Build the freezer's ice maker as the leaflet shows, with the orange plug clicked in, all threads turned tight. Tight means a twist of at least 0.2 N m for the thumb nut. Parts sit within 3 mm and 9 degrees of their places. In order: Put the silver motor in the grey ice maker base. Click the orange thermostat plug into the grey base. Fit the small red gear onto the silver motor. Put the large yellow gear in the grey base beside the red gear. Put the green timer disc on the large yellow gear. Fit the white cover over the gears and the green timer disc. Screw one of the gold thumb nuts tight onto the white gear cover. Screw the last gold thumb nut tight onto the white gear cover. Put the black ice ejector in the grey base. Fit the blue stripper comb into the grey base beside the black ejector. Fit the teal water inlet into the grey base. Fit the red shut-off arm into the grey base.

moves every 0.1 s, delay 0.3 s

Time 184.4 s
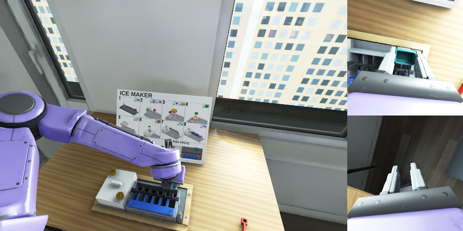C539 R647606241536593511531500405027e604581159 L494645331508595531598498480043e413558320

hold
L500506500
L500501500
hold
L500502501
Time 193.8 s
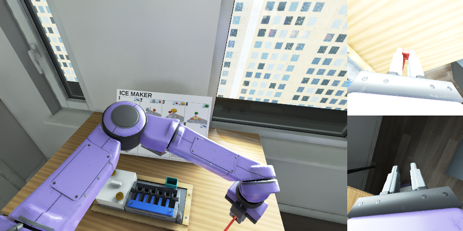C539 R646606240535593511531500405027e604581158 L543647301501600500556499417016e465564319

L472493501500543501500
L472493501500543501500
L472493501500543500500
L473493501500543500500
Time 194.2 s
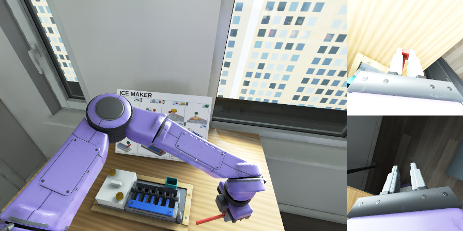C539 R646606241535593511531500405027e604581158 L534645302501600500512500401016e458560321

L473493501500544500500
L472493501500544501500
L472493501500544501500
L472493501500543501500
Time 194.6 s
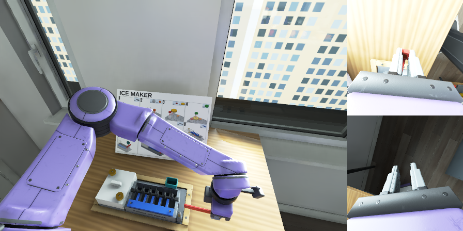C539 R646606240535593511531500405027e604581158 L526643302501600500465501406016e450557322

L473493501500543500500
L473493501501543500500
L472493501501543500500
L472493501501543501500
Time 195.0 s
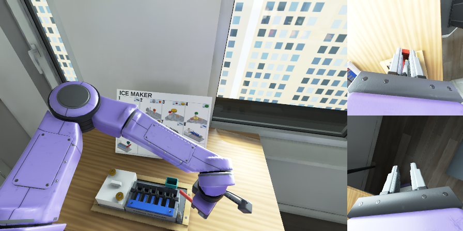C539 R646606240535593511531500405027e604581158 L517641303501600500426501433016e441553322

L472493501500543501500
L473494501500544501500
L474497501500542501500
L478505501500535501500
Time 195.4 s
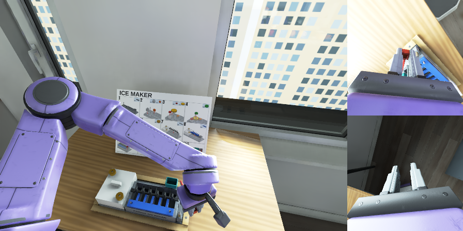C539 R646606240535593511531500405027e604581158 L508638303501600501404501474016e432550320

L484513501500525501500
L491513501500515500500
L496509500
hold
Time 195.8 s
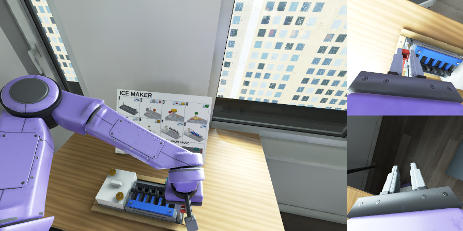C539 R647606241535593511531500405027e604581158 L501639303501600500401500514016e426550319

hold
hold
hold
L499505500501499501500
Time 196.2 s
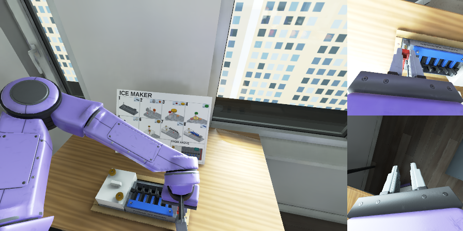C539 R646606241535593511531500405027e604581158 L500641303501600500402501521016e425550319

L499509500501498501500
L499513500
L499513500
L500510500
hold
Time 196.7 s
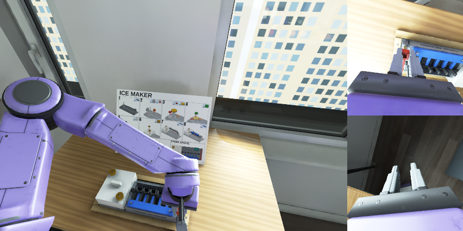C539 R646606241535593511531500405027e604581158 L500643303500600501402500519016e426551320

hold
L500500500
hold
hold
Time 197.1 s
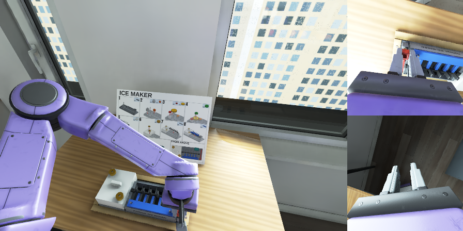C539 R646606240535593511531500405027e604581158 L500646303500600501402500519016e427552320

L499504500
L499508500
L499512500
L499512500
L499509500
hold
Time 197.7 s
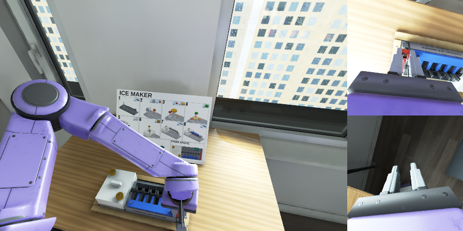C539 R646606241535593511531500405027e604581158 L499648303500600501402500519016e428553321

hold
hold
L499501500500500500510
L499501500500500500504
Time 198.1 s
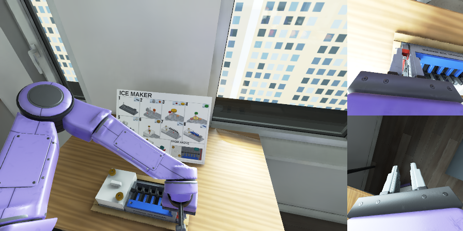C539 R646606241535593511531500405027e604581158 L499650303500600501402500519016e428554321

hold
hold
hold
hold
L500493500
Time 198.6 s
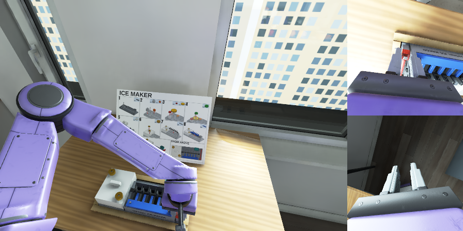C539 R646606241535593511531500405027e604581158 L499650303500600501402500519020e428554321

L500479500
L497466505501493500500
L492459512502482500500
L486462520503471499500
L483469525504464499500
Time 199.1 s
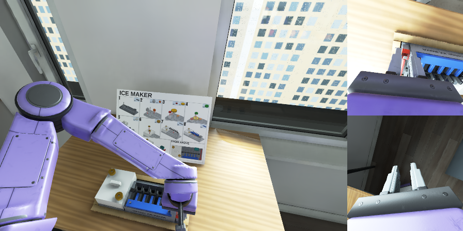C539 R646606240535593511531500405027e604581158 L499647303500600501402500519020e426552320

L480478527504460498500
L480483528504459498500
L480486528505459497500
L479486528505459497500
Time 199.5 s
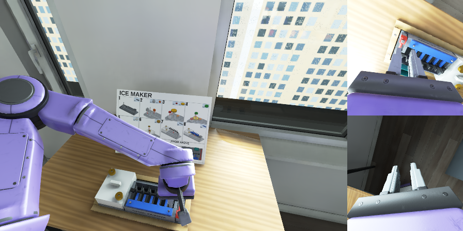C539 R646606241535593511531500405027e604581158 L495635309500600505401501489020e417548316

L478486527505459496500
L478486526505459496500
L477486525505459495500
L476487524505460495500
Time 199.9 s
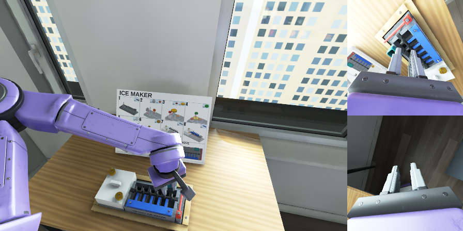C539 R646606241535593511531500405027e604581158 L489630318500600510416505447020e408548312

L476486524505460494500
L475486523504460493500
L474486523504459493500
L473486522504459492500
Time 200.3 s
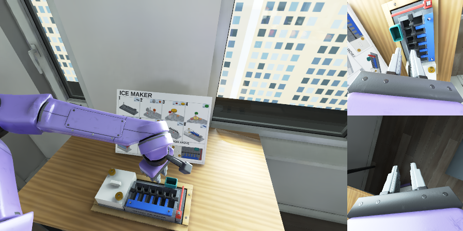C539 R646606240535593511531500405027e604581158 L482626326501599515448513416020e400550308

L473487521505460492500
L473486520505460492500
L473486519505460491500
L473486518504460491500
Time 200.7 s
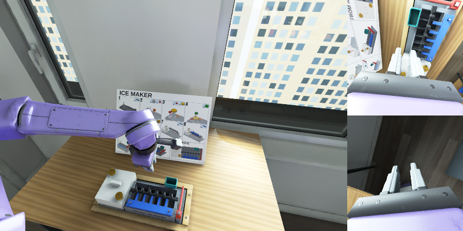C539 R646606240535593511531500405027e604581158 L473622333501598519491519402020e391553303

L473486517504460490500
L473486516504461490500
L473486516505461489500
L473487515504461489500
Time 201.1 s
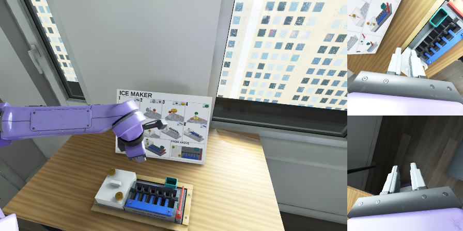C539 R646606240535593511531500405027e604581158 L465617340501597525535523409020e384558298

L473486514504461488500
L473486513504461488500
L473486513504461487500
L473486512504461487500
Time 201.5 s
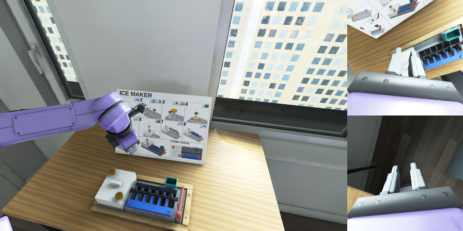C539 R646606241535593511531500405027e604581158 L456613345502596529572519434020e379564293

L475487511504464487500
L478489510504470489500
L484492507503478492500
hold
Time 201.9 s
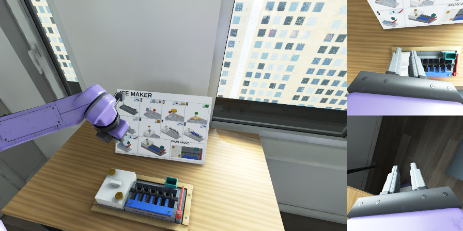C539 R646606240535593511531500405027e604581158 L448608349502594534595509471020e375571288

hold
hold
L500500501
L500500501500500500500
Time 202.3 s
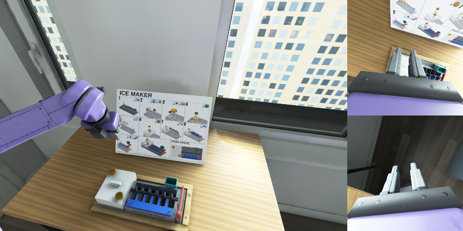C539 R646606240535593511531500405027e604581158 L443606351502593537600500494020e374575286

hold
L500500500
hold
hold
hold
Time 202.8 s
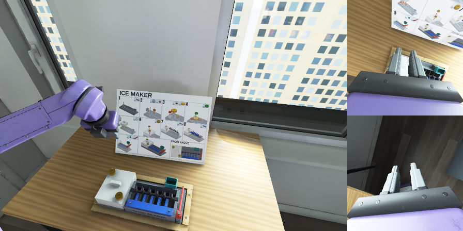C539 R646606240535593511531500405027e604581158 L443606351501593537600500495020e374574286

hold
hold
hold
hold
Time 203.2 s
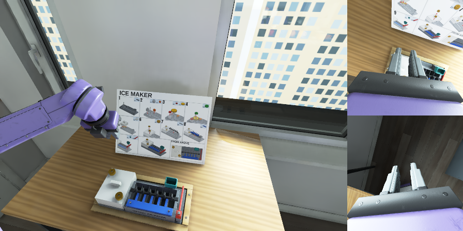C539 R646606240535593511531500405027e604581158 L443606351501593537600500495020e374575286

hold
hold
hold
hold
